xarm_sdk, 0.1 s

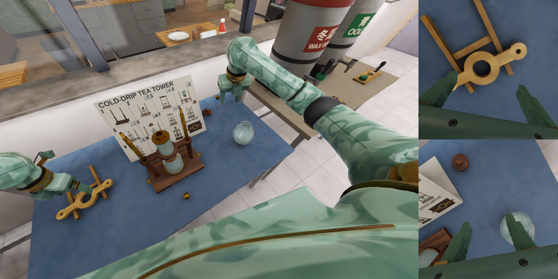R 563 -264 237, 19 -3 -98, -13 -99 1, 55. L 421 400 109, 1 1 -100, -28 -96 -1, 95. Base. Camera 136 -23 637, 53 -18 -83, -33 -95 0
right.set_servo_cartesian([563.3, -263.6, 237.2, 179.6, -10.9, -7.6])
right.set_gripper_position(423)
left.set_servo_cartesian([421.0, 400.4, 109.2, -179.5, -0.5, -16.0])
left.set_gripper_position(732)
base.move(0.0, 0.0, 0.0)

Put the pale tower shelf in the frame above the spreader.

right.set_servo_cartesian([563.3, -263.7, 237.3, 179.6, -10.9, -7.6])
left.set_servo_cartesian([418.5, 416.6, 94.1, -179.6, 0.0, -15.6])
